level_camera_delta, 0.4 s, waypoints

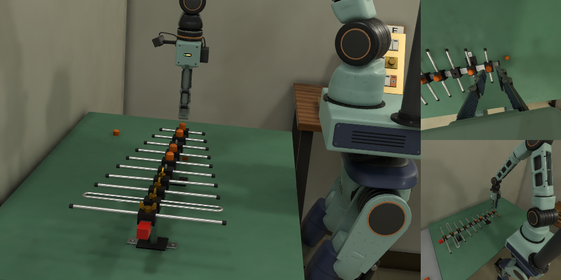R -30 490 1636, -1 100 0, 2 0 100, 30. Base. Camera 658, 3 33 94, 100 -8 0

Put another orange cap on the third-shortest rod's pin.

R508506546501432500504 B500500500
